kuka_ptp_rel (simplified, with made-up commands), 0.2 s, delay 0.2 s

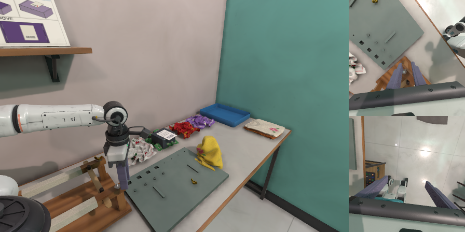R joints 135 32 -106 93 -52 98 -122, 416 -145 416, 0 0 -100, 0 -100 0, 128. L joints 64 107 -70 118 -86 82 -22, 281 501 172, -1 0 -100, -55 -83 1, 30. Torso joints 389. Base. Head 49 24. Camera 131 69 613, 60 69 -41, 75 -66 0

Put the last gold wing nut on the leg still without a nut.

L: PTP_REL {A1 -0.63, A2 -7.65, A3 1.41, A4 -5.48, A5 -2.53, A6 1.39, A7 18.34}
